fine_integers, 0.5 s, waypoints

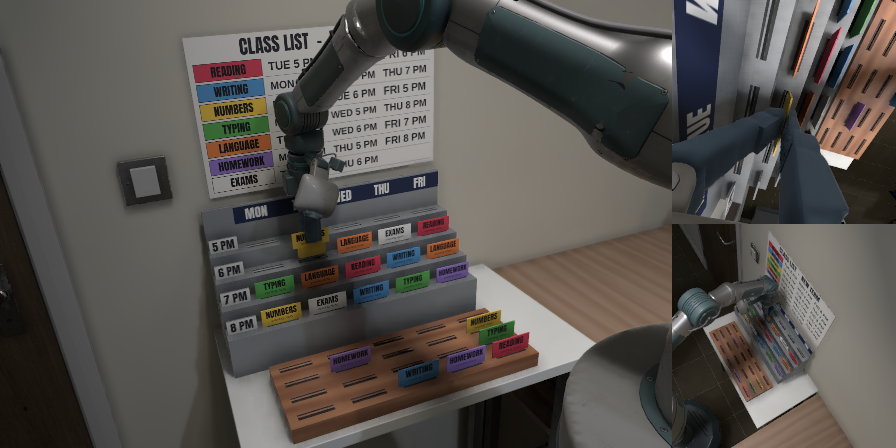R 761 41 184, 5 -2 -100, -98 17 -5, 1. Camera -75 431 591, 81 -43 -39, -49 -87 -7
76133,4066,18390,-20079,23851,-670,119

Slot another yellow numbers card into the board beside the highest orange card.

76071,3883,18337,-20078,23842,-666,0
